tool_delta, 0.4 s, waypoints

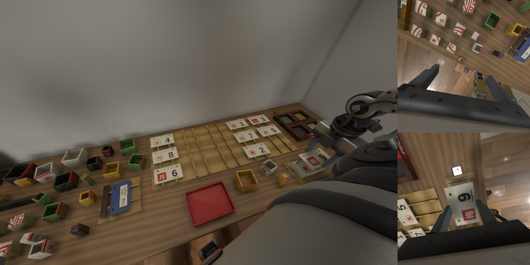R 407 403 285, 0 100 0, 31 0 -95, 57. L -401 332 -20, 0 100 0, 86 0 52, 110. Base. Head -31 45. Camera 485, 0 71 71, 100 0 0

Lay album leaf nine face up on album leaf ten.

R500500508500500500497 L500499500 B500500500 E503500
